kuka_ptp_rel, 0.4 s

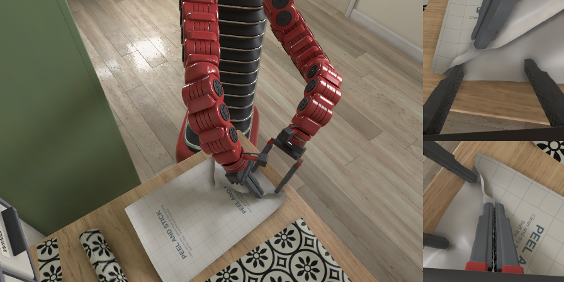R joints -50 25 17 0 41 -22 111, 657 213 817, 10 53 -84, 96 -27 -5, 2. L joints 17 4 19 26 70 -25 141, 607 230 815, 61 -41 -68, -56 -83 0, 80. Torso joints 678. Camera 1039 149 1595, -56 -10 -82, -19 98 0

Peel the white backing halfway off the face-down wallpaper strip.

R: PTP_REL {A1 -5.87, A2 0.49, A3 3.88, A4 -0.07, A5 -0.09, A6 -0.39, A7 2.00}
R: GRIP(1.8)
L: PTP_REL {A1 -0.01, A2 0.01, A3 -0.01, A4 0.01, A5 -0.04, A6 -0.01, A7 0.06}
